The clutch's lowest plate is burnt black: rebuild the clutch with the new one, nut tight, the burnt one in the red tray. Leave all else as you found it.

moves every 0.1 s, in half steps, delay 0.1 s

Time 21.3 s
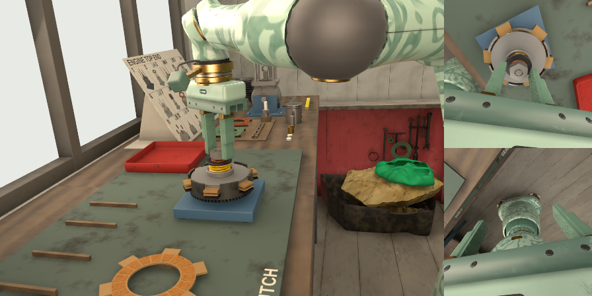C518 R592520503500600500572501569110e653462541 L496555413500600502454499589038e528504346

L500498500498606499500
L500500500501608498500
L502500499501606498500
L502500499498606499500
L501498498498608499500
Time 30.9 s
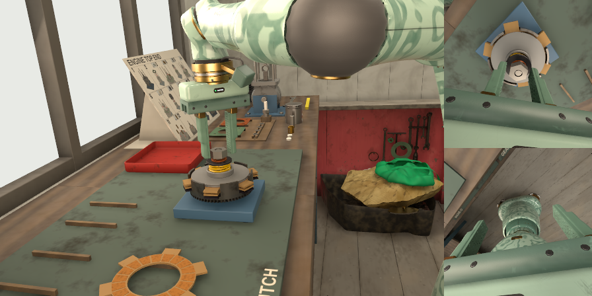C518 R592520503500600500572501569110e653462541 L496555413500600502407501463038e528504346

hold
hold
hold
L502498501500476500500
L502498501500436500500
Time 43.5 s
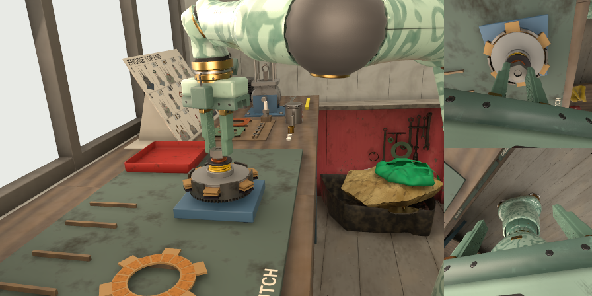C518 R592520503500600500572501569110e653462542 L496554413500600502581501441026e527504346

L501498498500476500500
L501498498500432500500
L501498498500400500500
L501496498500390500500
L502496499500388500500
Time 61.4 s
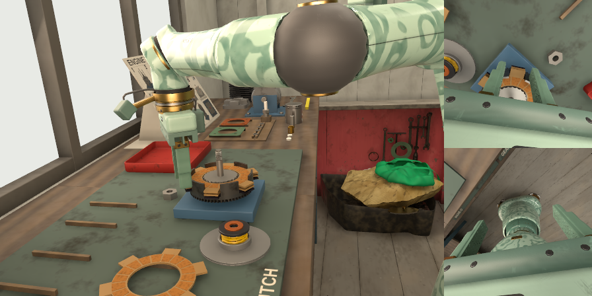C518 R592520503500600500572501569110e653462542 L479566408500600502473498596041e524509350

L502504501
hold
hold
L500498500500500500460
hold
hold
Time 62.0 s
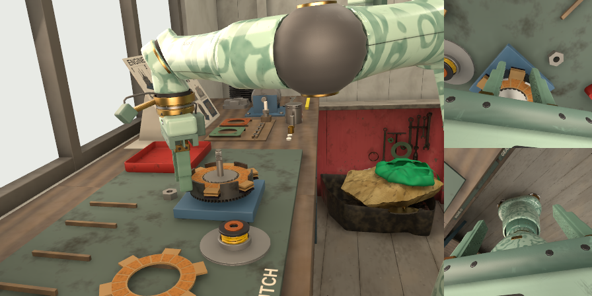C518 R592520503500600500572501569110e653462542 L479566408500600502473498596024e524509350

hold
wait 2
L502486499
L502470501
L502448507
L504432514
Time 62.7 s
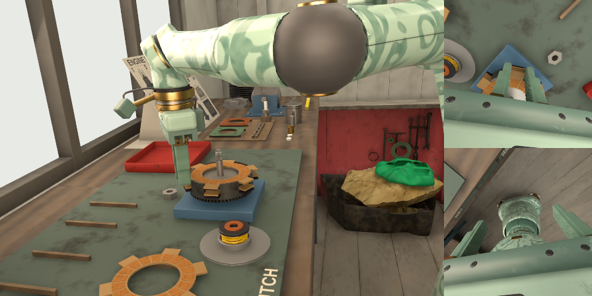C518 R592520503500600500572501569110e653462542 L479563408500600502473498596023e525508350

L507438527
L509458540
L514480565
L519496583
L522512594e469520564
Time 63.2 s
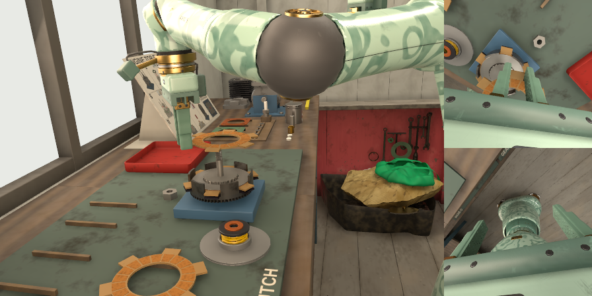C518 R592520503500600500572501569110e653462542 L481550418500600502473498596023e520511357

L523526597
L521542590
L520554575
L515566555
L511578534
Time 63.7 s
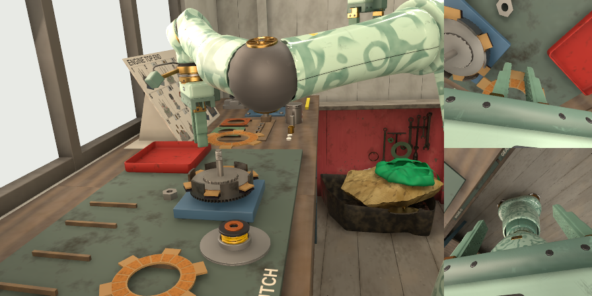C518 R592520503500600500572501569110e653462542 L487559442501600501473499596023e513518374

L506580516
L501572504501502502500
L502552499
L502528499500500500500
L501512498
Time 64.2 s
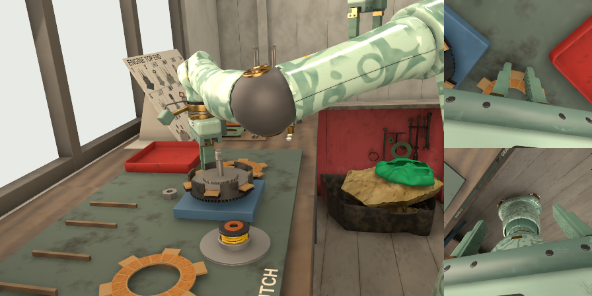C518 R592520503500600500572501569110e653462542 L489579447500600502473498596023e514527378

hold
hold
hold
hold
L501508498500500500513
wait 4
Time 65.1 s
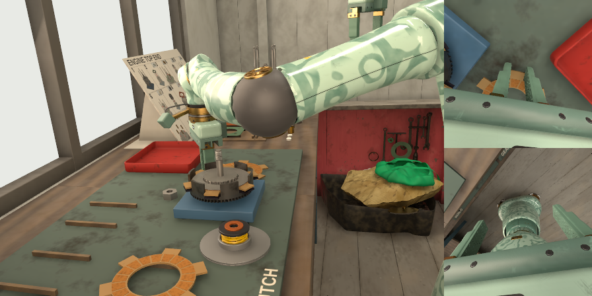C518 R592520503499600500572501569110e653462542 L489579447500600502473498596023e514527378

hold
hold
hold
L501500496
L501490496
L500468492500502500503
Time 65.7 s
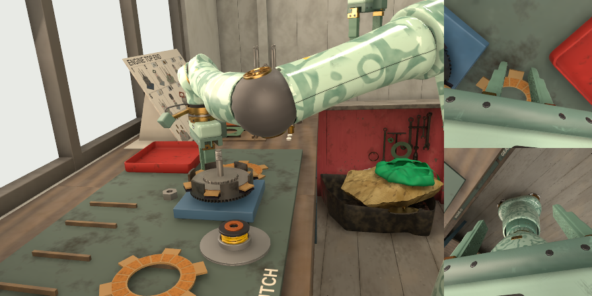C518 R592520503500600500572501569110e653462542 L488578447500600502473498596036e514526378

L503442488500504500500
L504426478500508500514
L509418463500516500500
L512418447500524500518
L516422432500530500500
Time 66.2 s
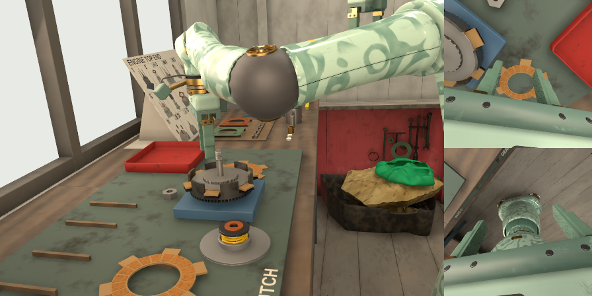C518 R592520503500600500572501569110e653462542 L490559439500600502485498599070e514517370

L519440422500532500519
L519460416498536499500
L518482420498534499521
L517502430499530498500
L514522446499524498500
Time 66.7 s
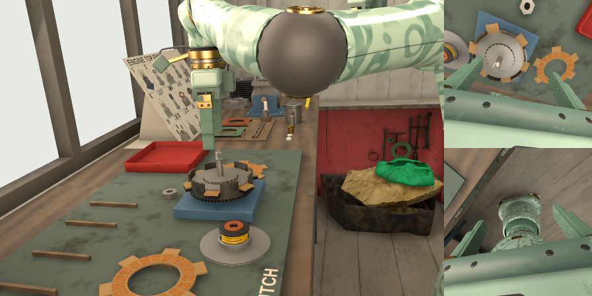C518 R592520503500600500572501569110e653462542 L495551419500600502515498599110e523508351

L510544461498516499500
L506548475498510499500
L504538487500506500500
L504524495
hold
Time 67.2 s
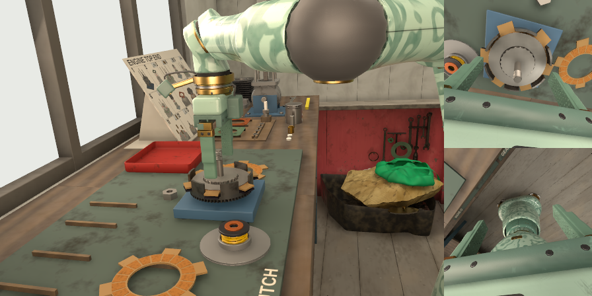C518 R592520503500600500572501569110e653462542 L496561413500600502525498597110e528505346

hold
L501500498
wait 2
L500498500
L500500500
L500506500
L500514500498500499500
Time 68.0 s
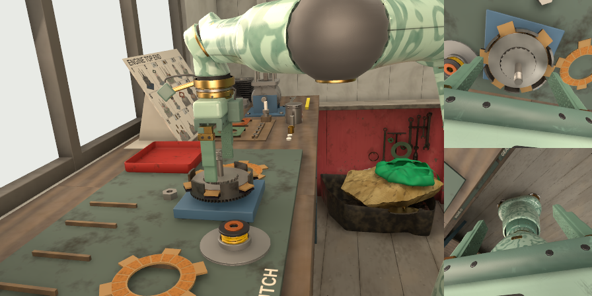C518 R592520503500600500572501569110e653462542 L496562413500600502524498597110e528505346

L498520499
L498520499
L500514500
L502506501
L502502501
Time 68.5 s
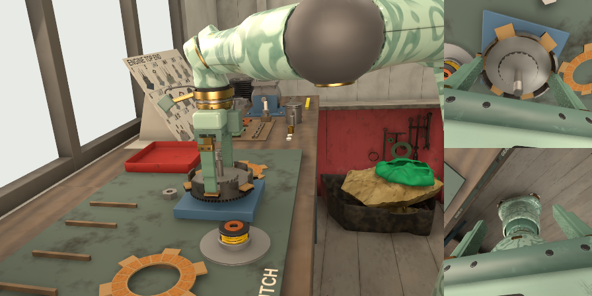C518 R592520503500600500572501569110e653462542 L496566413500600501524499597110e527506346

L500504500
hold
hold
hold
L500502500500500500488
hold
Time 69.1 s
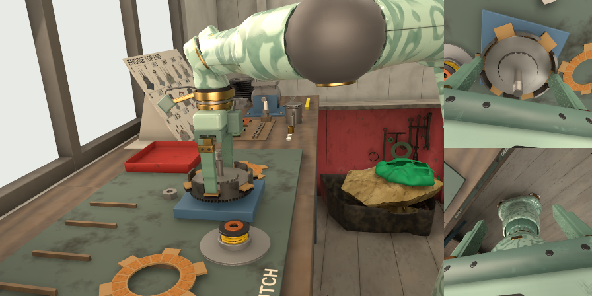C518 R592520503500600500572501569110e653462542 L496566413500600502525498597108e527506346

hold
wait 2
L501502498498500501490
hold
hold
L501490498
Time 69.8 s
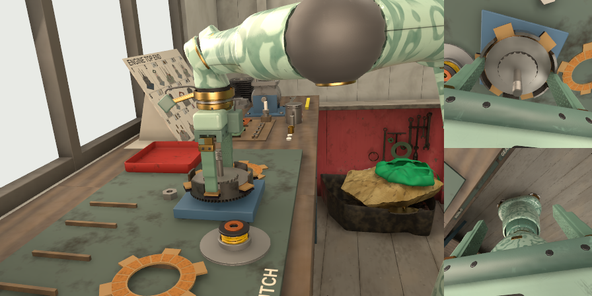C518 R592520503500600500572501569110e653462542 L496566413500600502525498597105e527506346

L500474500
L501448504500500500500
L503430511
L506434521
L507450533
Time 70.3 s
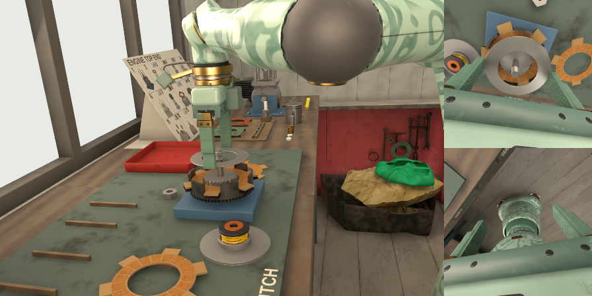C518 R592520503500600500572501569110e653462542 L496553415500600501525499597105e526506348

L511472553
L514490571
L517498576502500501500
L517504570
L517518563
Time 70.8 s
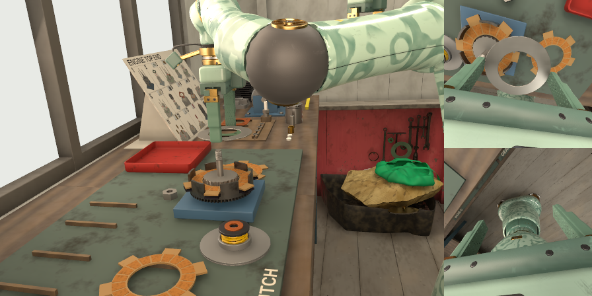C518 R592520503500600500572501569110e653462542 L500550432500600501525499597105e517513363

L514532558
L515542561
L516550565
L514560552
L509566534
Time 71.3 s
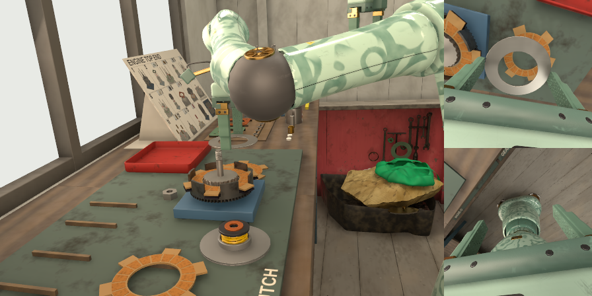C518 R592520503500600500572501569110e653462542 L504562449500600501525499597105e513522377

L507570519
L503566509
L501546502
L501526498499500502500
L501512498
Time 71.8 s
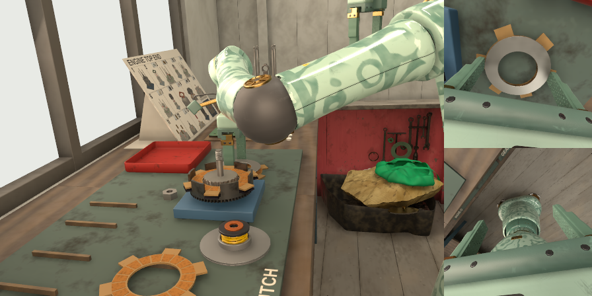C518 R592520503500600500572501569110e653462542 L505577452500600501525499597105e514530379

hold
hold
L501500498500500500510
hold
hold
hold
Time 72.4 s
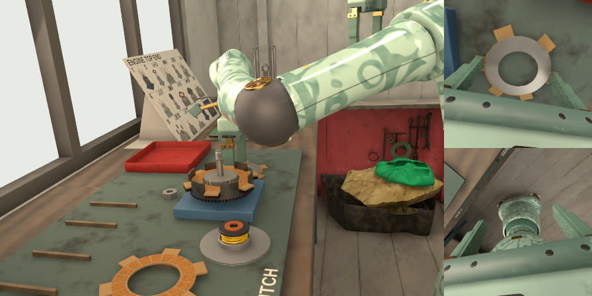C518 R592520503500600500572501569110e653462542 L505578452500600502524498597110e514530379

L500496500
L500488500
L501474498
L499450496500502500500
L495432494500504500493
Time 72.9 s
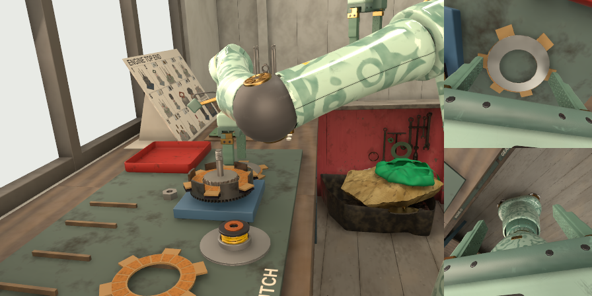C518 R592520503500600500572501569110e653462542 L504572451500600501525499597110e513527379

L493434489500506500500
L486446483500508500486
L479468473500514500500
L472486462498520499483
L463496449498528499500
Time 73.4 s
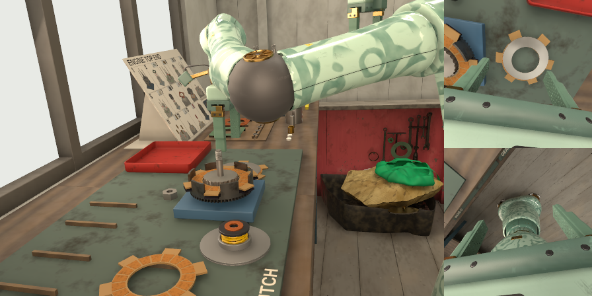C518 R592520503500600500572501569110e653462542 L499560445500600501536499593074e513521375

L457498441500534500482e514500458
L454498438500534500500
L454498438498534499487
L456498443498530499500
L464500452500526500497
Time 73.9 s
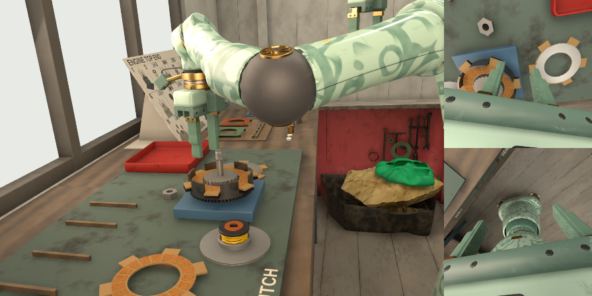C518 R592520503499600500572501569110e653462542 L487560430500600501563499578043e517519364

L476502468500518500500
L489506482498510501500
L496504493
L499500498500500500500
hold
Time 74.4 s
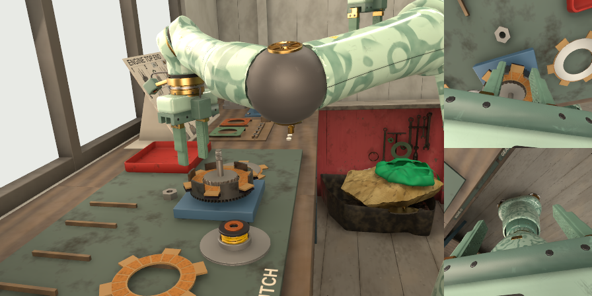C518 R592520503500600500572501569110e653462542 L483561425500600501570499572040e518518361

L502500501
L502500501
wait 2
L502504501
L502510501
L502520501
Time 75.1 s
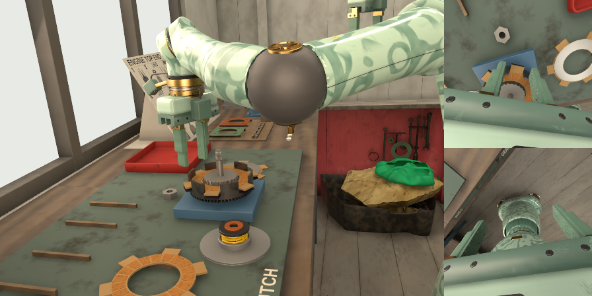C518 R592520503500600500572501569110e653462542 L483562425500600501569499572040e518519361

L502526499
L502522499
L501512498
L500504500
hold
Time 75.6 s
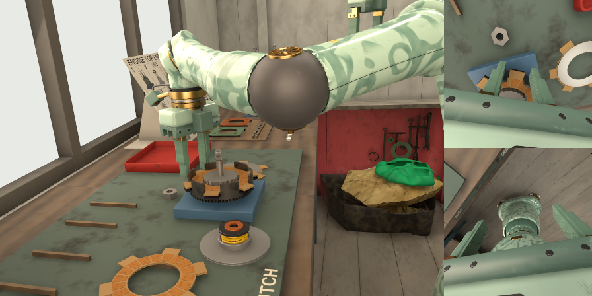C518 R592520503500600500572501569110e653462542 L484567425500600501569499572040e519520361

hold
L502500501500500500460
hold
hold
hold
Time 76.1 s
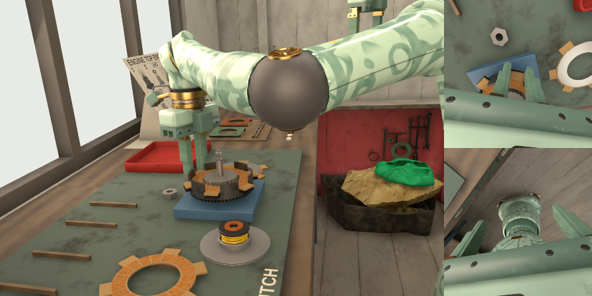C518 R592520503500600500572501569110e653462542 L484567425500600501570499572023e519520361

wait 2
L501486498
L501468498
L501444502
L503428511
L505432525
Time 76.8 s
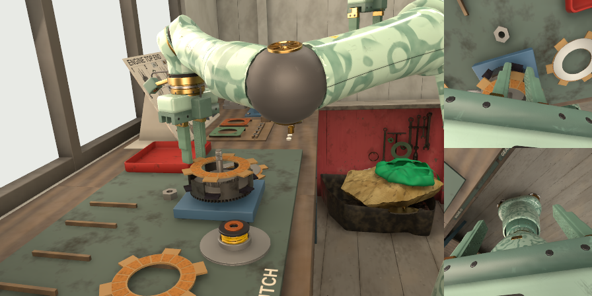C518 R592520503500600500572501569110e653462542 L484559426500600501570499572023e518518362

L508452536500500500500
L512474558
L517492576
L521508592502500501500
L521522596
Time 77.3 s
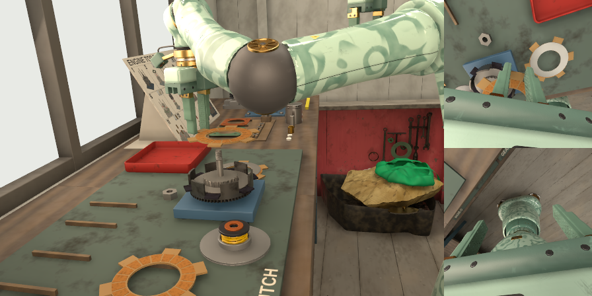C518 R592520503500600500572501569110e653462542 L487550440500600501570499572023e513517374

L521538592e491536579
L520550581e499544573
L515564561
L511570539
L506574521500500500500
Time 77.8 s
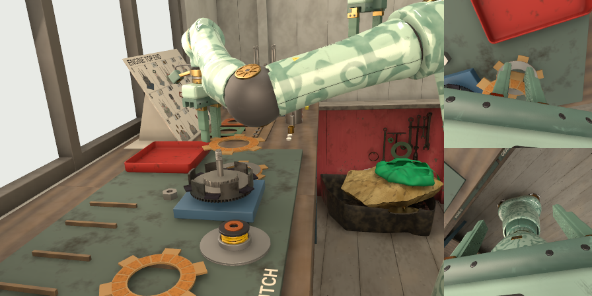C518 R592520503500600500572501569110e653462542 L492565463500600502570499572023e512529394

L503572509
L504552501
L501528498
L501512498
hold
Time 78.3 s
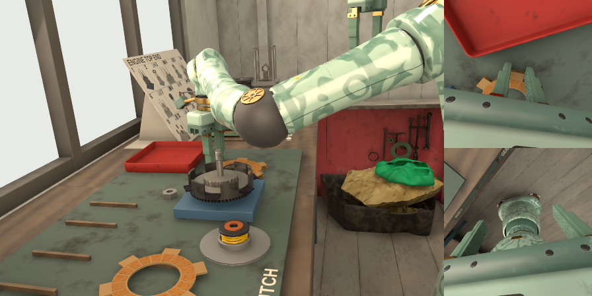C518 R592520503499600500572501569110e653462542 L492577464500600501569499572023e514536395

hold
hold
L500500500500500500513
hold
hold
hold
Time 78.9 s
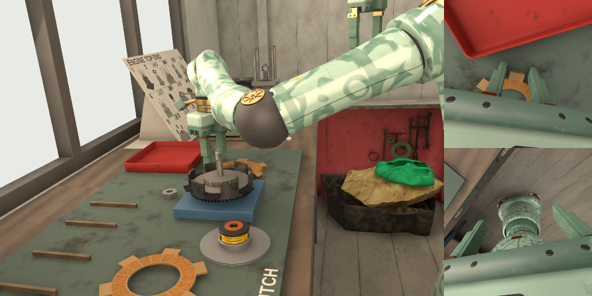C518 R592520503500600500572501569110e653462542 L492578464500600501570499572036e514536395

L502492499
L502480499
L501462498e494486500
L500446494
L501444482500506500510
L503456461500512500500
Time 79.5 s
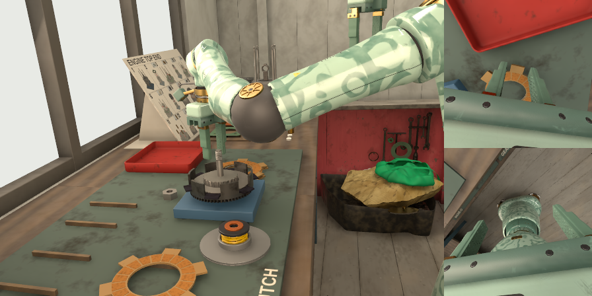C518 R592520503500600500572501569110e653462542 L492569463500600501570499571036e512531394

L504470437500518500518
L507474414500526500500
L509476400500530500517
L509482394498532499500
L509488392499532498517e532474399
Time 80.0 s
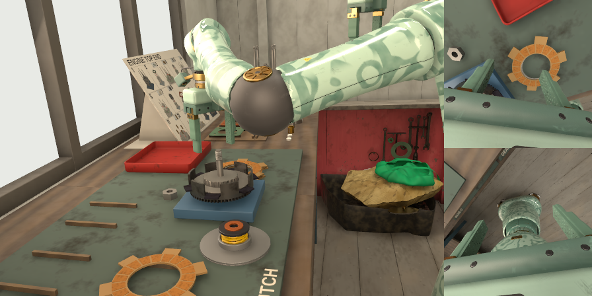C518 R592520503500600500572501569110e653462542 L494561442499600502584500555079e515524371

L510494390499530498500e539456399
L509498398498528499514
L507498414498526499500
L504498439498520499500
L503502463500512500500
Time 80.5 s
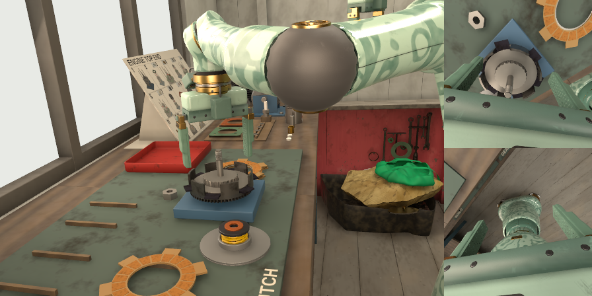C518 R592520503500600500572501569110e653462542 L496560416500600501595500531110e526507348

L503504482
hold
L501500498
hold
hold
L501506498
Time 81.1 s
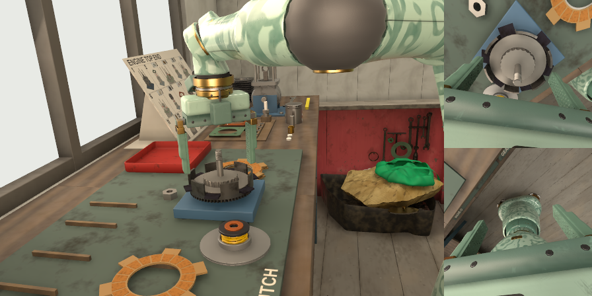C518 R592520503500600500572501569110e653462542 L496561413500600502596500528110e527503346

L501514498
L502522499
L502528499
L502524499500502500500
L501514498
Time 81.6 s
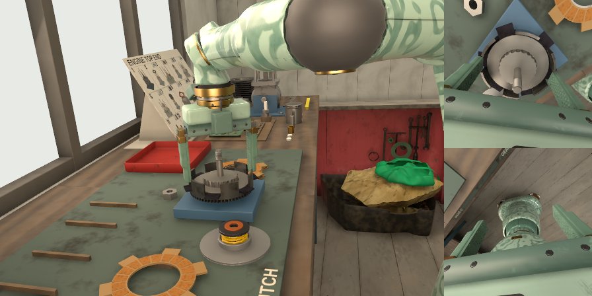C518 R592520503500600500572501569110e653462542 L496566413500600502596500527110e527503346

L500506500
L500502500
hold
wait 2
L500502500500500500487
hold
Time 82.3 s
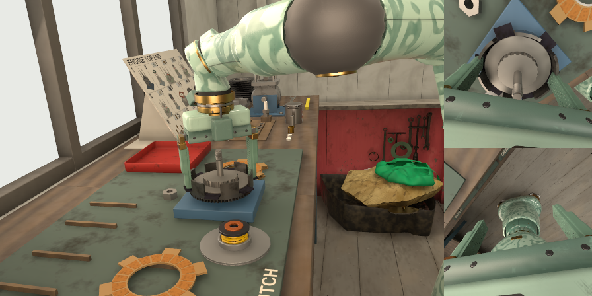C518 R592520503500600500572501569110e653462542 L496568413500600502596499527110e527504347

hold
hold
hold
hold
hold
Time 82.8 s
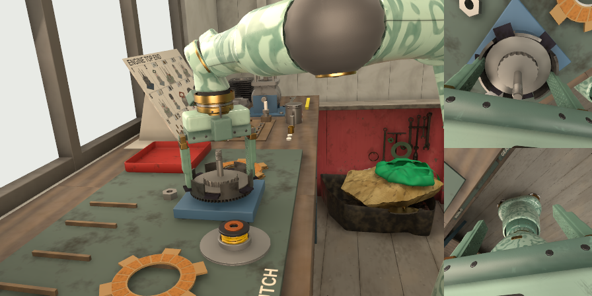C518 R592520503500600500572501569110e653462542 L496568413501600502596499527105e527504347

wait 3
L502490499
L502474501
L501446502
L502426507
L504430516
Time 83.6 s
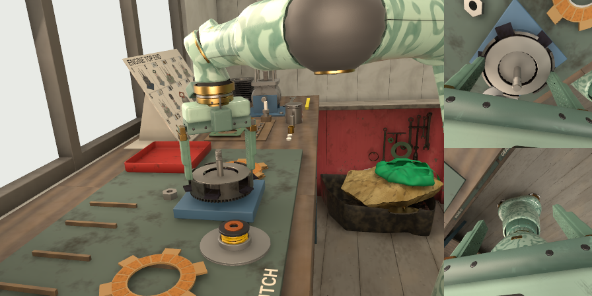C518 R592520503500600500572501569110e653462542 L496560413500600502596499527105e527503347

L506446529
L510470545500498500500
L513488562
L517506582
L521522592e465542583
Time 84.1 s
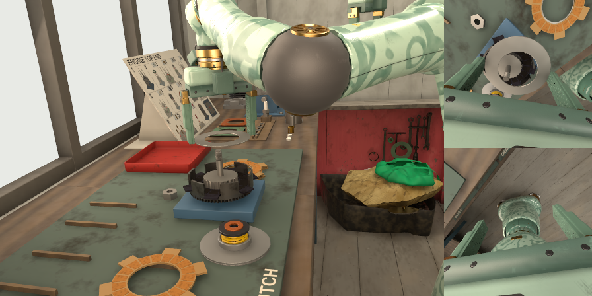C518 R592520503500600500572501569110e653462542 L499550425500600502596499527105e519519361

L521538592e472538579
L519552583
L518570572
L514578556
L510574536
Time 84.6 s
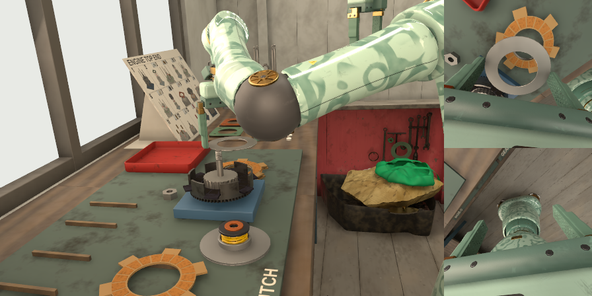C518 R592520503500600500572501569110e653462542 L504564447501600501596499527105e515532379

L506560521
L504542507e515536506
L502526501
L501512496
hold
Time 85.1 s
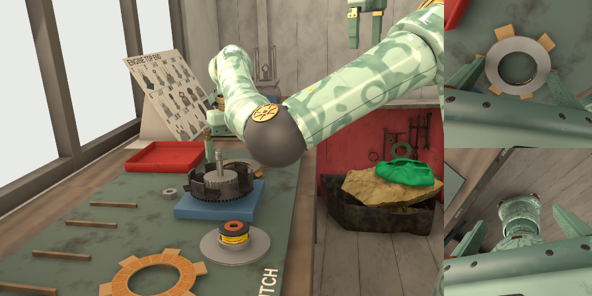C518 R592520503499600500572501569110e653462542 L505576452500600502596499527105e518540382

hold
hold
L500502500499502502510
hold
hold
hold
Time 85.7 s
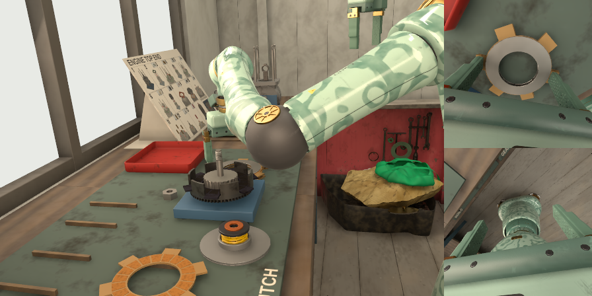C518 R592520503500600500572501569110e653462542 L505576452500600502596499527110e518540382

L501496498
L501484496
L499472489500508500485
L495464474500518500500
L493460460500526500483
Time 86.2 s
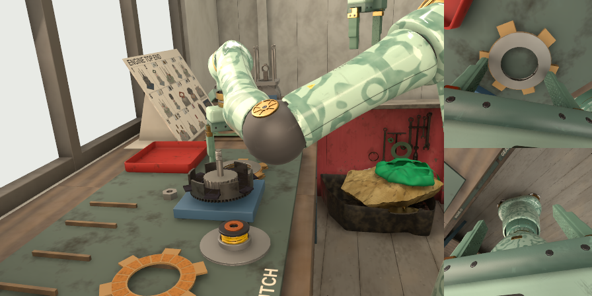C518 R592520503500600500572501569110e653462542 L504571449500600502598499520095e517537379

L491458453500532500500
L490460449498534499482
L490460449498534499500
L490468451500532500484e510482461
L491480452500532500500
